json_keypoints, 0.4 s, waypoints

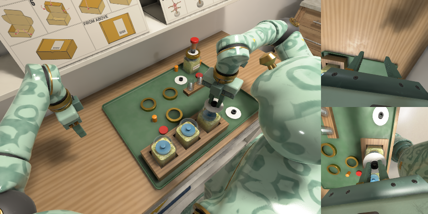R 344 -116 179, 0 0 -100, -97 -25 0, 20. L 551 319 180, 0 1 -100, 100 -1 0, 60. Base. Camera 135 260 662, 51 -34 -79, -59 -80 -4
{"right": {"points": [344.3, -116.3, 299.0, 363.6, -110.8, 179.0, 324.8, -121.0, 179.0]}, "left": {"points": [551.3, 317.6, 299.8, 591.4, 318.6, 179.8, 511.5, 319.1, 179.7]}, "base": [0.0, 0.0, 0.000]}

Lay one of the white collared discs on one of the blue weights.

{"right": {"points": [344.5, -111.4, 290.1, 354.1, -107.1, 170.1, 334.7, -111.9, 170.0]}, "left": {"points": [551.0, 317.1, 299.7, 591.4, 318.6, 179.9, 511.5, 319.0, 179.6]}, "base": [0.1, 0.0, 0.000]}
